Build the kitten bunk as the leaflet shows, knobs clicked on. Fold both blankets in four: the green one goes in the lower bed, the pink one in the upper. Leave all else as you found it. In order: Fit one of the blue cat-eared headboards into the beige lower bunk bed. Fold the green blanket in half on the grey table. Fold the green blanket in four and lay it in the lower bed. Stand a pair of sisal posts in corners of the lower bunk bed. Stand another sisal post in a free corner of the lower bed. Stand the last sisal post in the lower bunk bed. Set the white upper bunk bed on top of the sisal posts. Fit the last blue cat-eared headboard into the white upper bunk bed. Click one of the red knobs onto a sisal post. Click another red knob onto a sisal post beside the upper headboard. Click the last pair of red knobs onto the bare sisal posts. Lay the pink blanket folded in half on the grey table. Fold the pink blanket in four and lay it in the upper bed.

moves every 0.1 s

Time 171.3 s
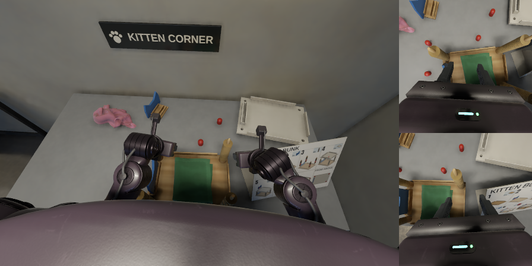C558 R543642314497587550600500506066e574615204 L469642324512588545597500474057e425617218

B534453486
B536449485
B537447485
B538445484
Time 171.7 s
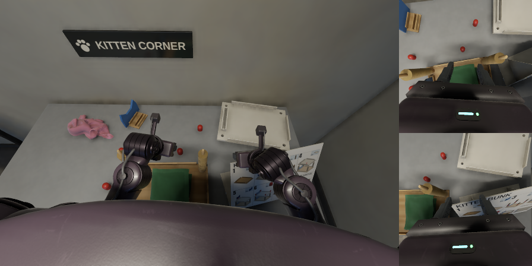C558 R542642314497587550600500506066e573615204 L468642324512588545597500474057e425617217

B538445484
B538446484
B537448485
B535450485
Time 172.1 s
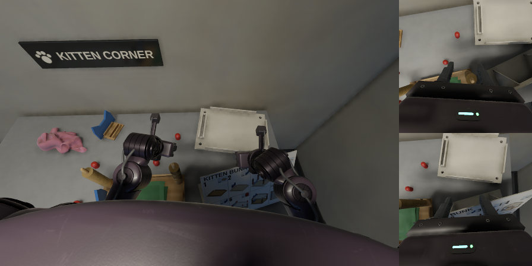C558 R542642314497587550600500507066e573615204 L468642324512588545597500474057e424617217

B532454486
B529459488
B525465490
B521471492
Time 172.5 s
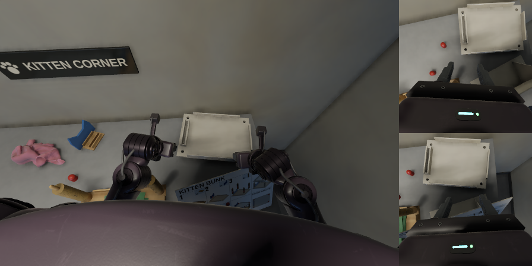C558 R542643313497587550600500507066e573615204 L468642323512588545597500474057e424617217

B516478493
B511485495
B506492498
hold
